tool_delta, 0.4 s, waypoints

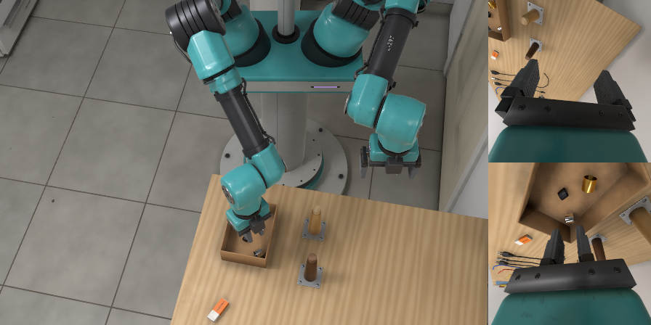R -42 1425 662, 9 99 -14, 82 0 57, 24. L 261 1188 696, 0 100 0, 100 0 -4, 94. Camera 1526, -4 85 52, 100 4 0

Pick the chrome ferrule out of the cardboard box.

R501498574500499502500
